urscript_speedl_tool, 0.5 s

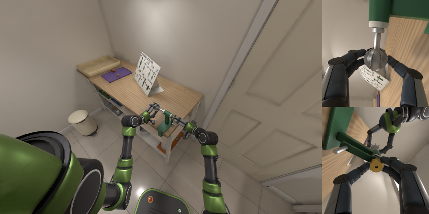R 95 566 441, -78 -1 63, -37 -80 -48, 22, tips 0 -19 144, 12 19 146, -12 19 146. L -31 567 536, 64 -1 77, 1 100 0, 43, tips 0 32 145, 12 -28 146, -12 -27 146. Base. Head 16 46. Camera 1550, 0 72 69, 100 0 0

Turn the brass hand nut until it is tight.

speedl(in_tool([0.005, 0.003, 0.001, -0.01, 0.01, 1.99]), a=5) # right
rq_move(241) # right
set_thumb([0.000, 0.000, 0.003]) # right
set_index([0.000, 0.000, 0.000]) # right
set_middle([0.000, 0.000, 0.000]) # right
speedl(in_tool([0.000, 0.000, 0.000, 0.00, 0.00, 0.00]), a=5) # left
rq_move(199) # left
set_thumb([0.000, 0.000, 0.000]) # left
set_index([0.000, 0.000, 0.000]) # left
set_middle([0.000, 0.000, 0.000]) # left
set_base([0.000, 0.000, 0.000])
set_head([0.00, 0.00])
